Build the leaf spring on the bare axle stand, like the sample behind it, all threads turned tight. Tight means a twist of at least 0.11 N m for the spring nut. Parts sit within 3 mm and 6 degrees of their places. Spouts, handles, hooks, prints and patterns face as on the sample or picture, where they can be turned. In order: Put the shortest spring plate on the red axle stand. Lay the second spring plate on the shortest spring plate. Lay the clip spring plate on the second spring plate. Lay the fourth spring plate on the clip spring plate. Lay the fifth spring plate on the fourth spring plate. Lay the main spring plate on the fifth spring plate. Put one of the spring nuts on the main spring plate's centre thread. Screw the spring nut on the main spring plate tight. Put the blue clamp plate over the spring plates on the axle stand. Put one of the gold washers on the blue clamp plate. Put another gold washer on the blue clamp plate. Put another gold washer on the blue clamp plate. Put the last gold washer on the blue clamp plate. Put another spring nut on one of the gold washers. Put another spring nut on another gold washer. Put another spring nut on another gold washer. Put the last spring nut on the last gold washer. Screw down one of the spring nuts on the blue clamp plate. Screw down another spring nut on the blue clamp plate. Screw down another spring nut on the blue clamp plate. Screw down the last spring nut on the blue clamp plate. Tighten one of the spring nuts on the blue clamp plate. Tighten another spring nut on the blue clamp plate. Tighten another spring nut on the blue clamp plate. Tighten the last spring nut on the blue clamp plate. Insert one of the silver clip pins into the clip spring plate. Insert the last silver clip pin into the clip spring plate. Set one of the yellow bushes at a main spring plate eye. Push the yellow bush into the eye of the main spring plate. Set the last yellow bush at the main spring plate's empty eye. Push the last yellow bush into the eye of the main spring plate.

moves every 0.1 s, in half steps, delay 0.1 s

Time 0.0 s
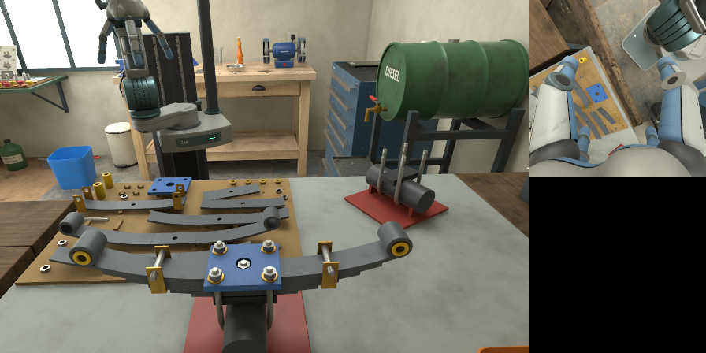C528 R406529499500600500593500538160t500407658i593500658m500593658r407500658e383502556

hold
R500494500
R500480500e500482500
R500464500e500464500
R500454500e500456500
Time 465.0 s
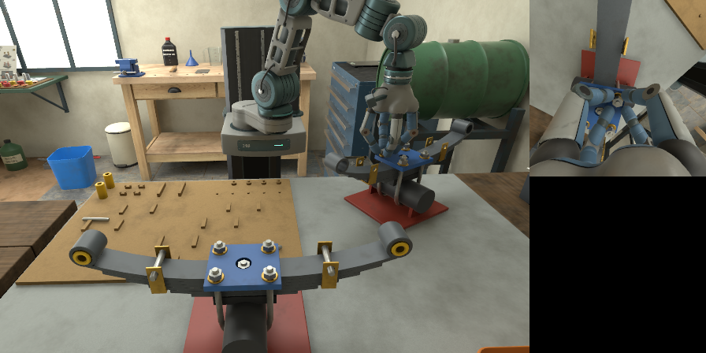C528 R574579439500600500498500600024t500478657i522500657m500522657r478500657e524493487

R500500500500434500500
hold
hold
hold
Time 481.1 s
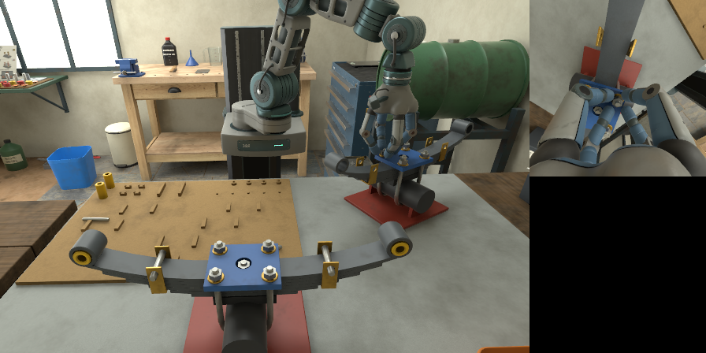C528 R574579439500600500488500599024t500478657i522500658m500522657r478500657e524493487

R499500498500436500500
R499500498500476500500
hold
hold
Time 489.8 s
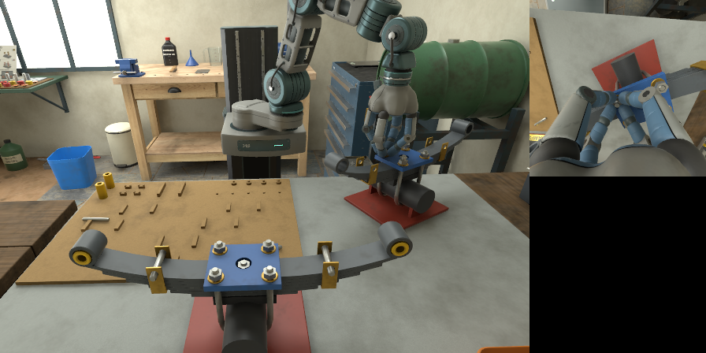C528 R574579439500600500570500429012t500484657i515500657m500515657r484500657e531493494

R500500500501602502500t500506498i490500495m500488494r510500495
R498502501501602502500t500502500i495500498m500493497r504500499
R498506501500602500500t500501500i500500501
R498508501500602500500
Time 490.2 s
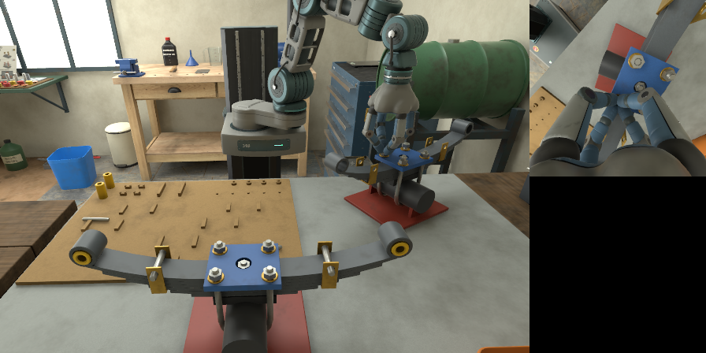C528 R574578439500600500502500400005t500487656i511500654m500512655r488500654e534494496

R501508502501602502500i498500499r502500499
R500508500503602501500t500503498i496500498m500494497r503500498
R499508503500602500500i494500497m500493496r505500497
R499508503500602500500t500504498i494500497m500492496r506500497
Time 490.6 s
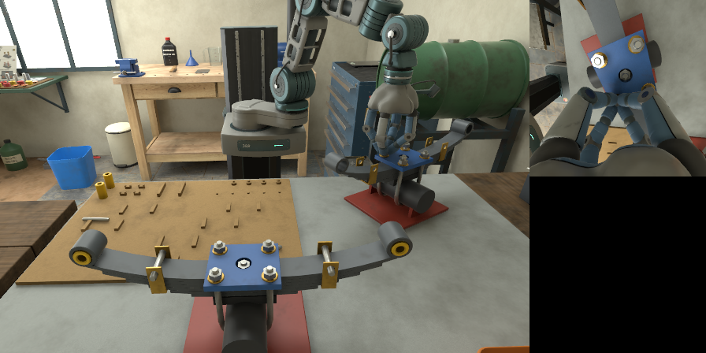C528 R574578439500600500433500426006t500487656i512500655m500512656r487500655e536494497

R501506502500602500500t500505498i493500496m500491495r507500497
R501508502501602502500t500505497i491500495r508500496
R501508502501602502500i491500495m500491496
R501508502502602499500t500504498
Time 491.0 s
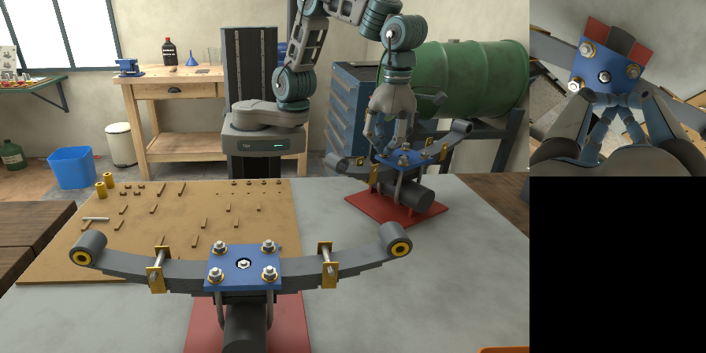C528 R574578439500600500400500493002t500489655i511500655m500510654r487500655e537495498

R501508502500602500500
R501508502501594502500
R503508501501560502500
R503508501500522500500
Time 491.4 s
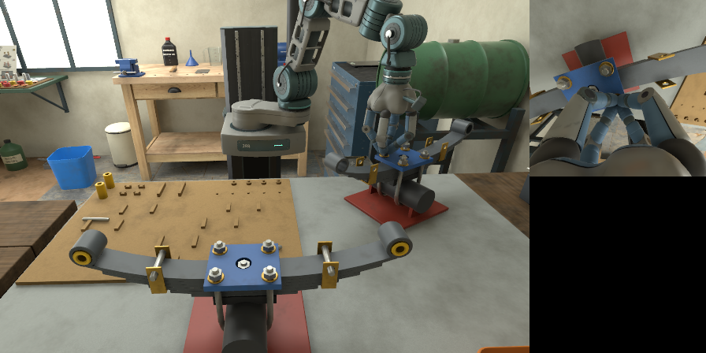C528 R573578439500600500421500562003t500488655i510500654m500510655r488500655e538495499

hold
Rt500501499i499500499m499496498r502500499
Rt500501500i500500501m500498499r500501500
Rt500501500i499500500m500499500
R503508501t500499500i501500500m500501500r499500500
Rt500497500i502500499m500503500r497500500
Rt500496500i504500499m500504500r496500500
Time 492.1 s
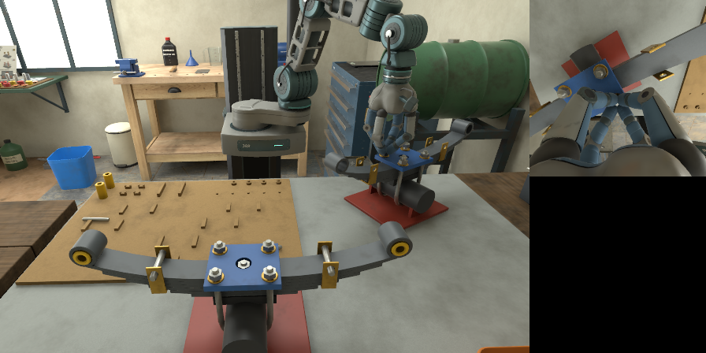C528 R574578439500600500428500569005t500487655i512500655m500511655r487500655e539495500

Rr498500500
Ri502500500
Rt500498500m500503501
R500502500m500503501
R500498500m500504501
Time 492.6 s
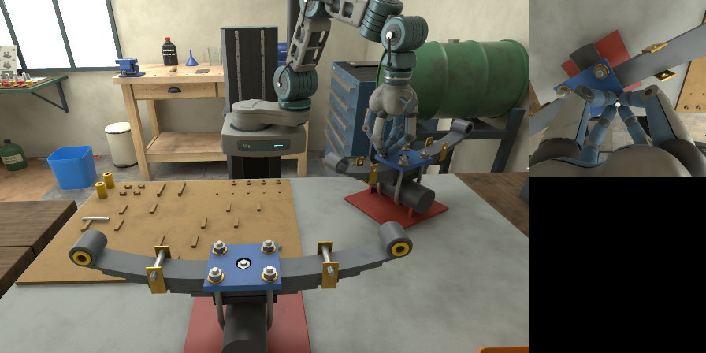C528 R574579439500600500428500569012t500483655i515500654m500514654r484500655e539496499

R500490500m500503501
R500476500t500501500m500501501
R499468498t500499501i503500501m500502501r498500501
R499476498t500497501i504500502m500503501r496500501
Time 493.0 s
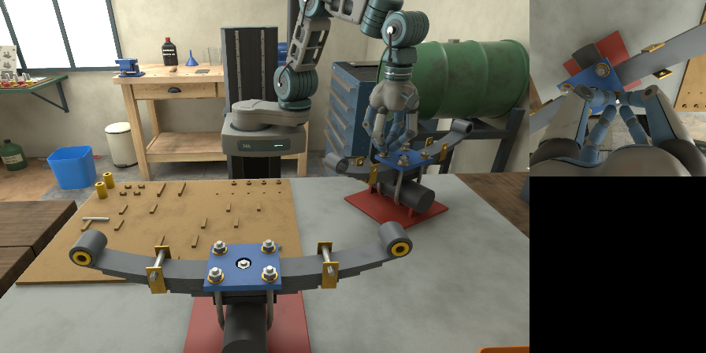C528 R574576439500600500428500569015t500483655i515500654m500517656r484500655e538495500

Rt500496502i505500502m500504501r495500502
Ri504500502
hold
Ri502500501r498500501
Rm500501501
hold
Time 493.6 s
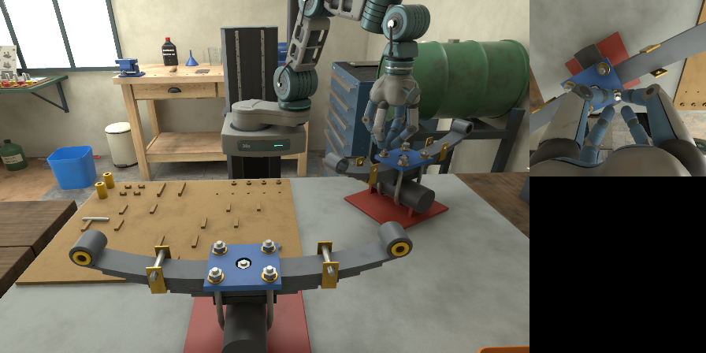C528 R574574439500600500427500569024t500479657i521500657m500522657r478500657e538495500

Rt500499500
R500500500500498500500
R504500502500488500500
R507500503500470500500
R508500505500438500500
R508500505500410500500e501500502
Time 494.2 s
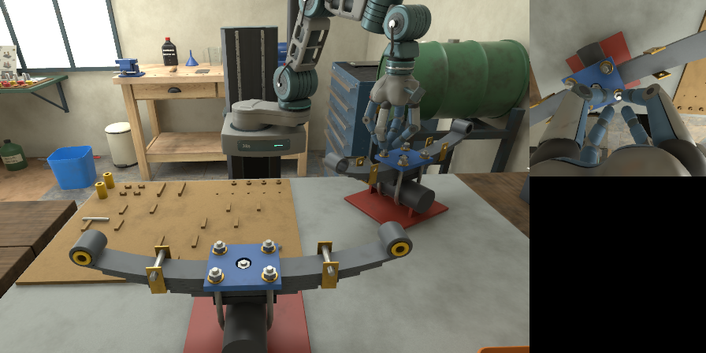C528 R575574439500600500421500561025t500478657i521500657m500522658r478500657e538495500

R508500505500396500500e500498500
R508500505500394500500e498498497
R507500503502394499500e495496496
R506500506502392499500
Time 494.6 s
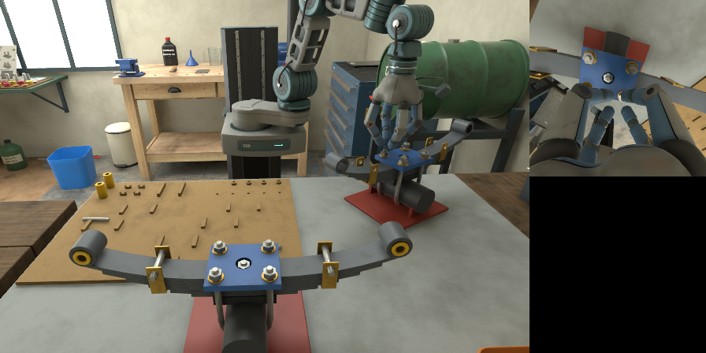C528 R576574440500600500400500493025t500478657i521500657m500522658r478500657e538495500

R508500505500392500500
R509500506499394498500
R509500506499394498500
R510500505500394500500
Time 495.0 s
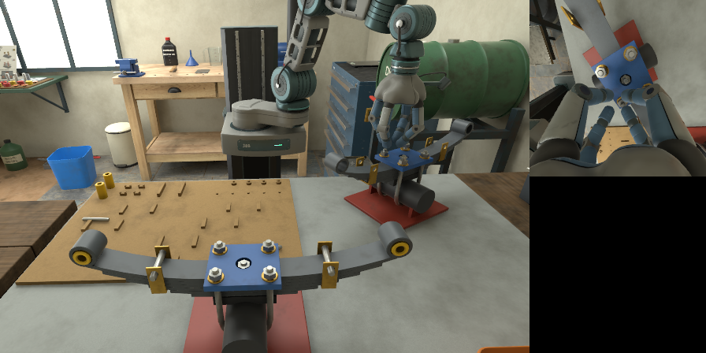C528 R578574441500600500435500424025t500478657i521500657m500522658r478500657e537494499

R513500506500394500500
R514500507500394500500
R513498509500394500500
R513498509500394500500
